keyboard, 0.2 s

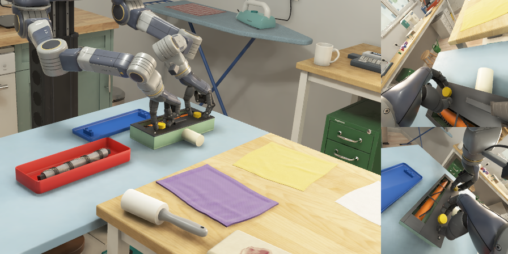R -42 704 1702, 0 100 1, 64 -1 77, 31, tips 15 24 124, 24 70 125, 6 70 126, -10 41 66, -22 39 59. L 72 703 1815, 1 100 0, -100 1 -1, 31, tips 15 -24 124, 23 -70 125, 6 -70 125, -10 -40 66, -21 -39 60. Base. Camera 768, 3 38 92, 100 -7 0

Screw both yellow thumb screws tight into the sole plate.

-
